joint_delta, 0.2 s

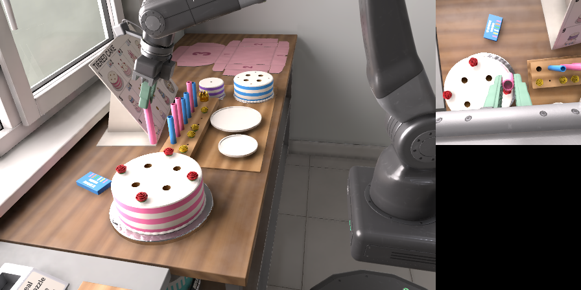R joints -7 32 75 -3 53 8, 656 -3 236, 34 0 -94, 1 -100 1, 17. Torso joints 404. Base. Camera 282 734 612, 23 -81 -53, -97 -24 -6

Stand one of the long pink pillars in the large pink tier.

R444491490481523562494 B500500500
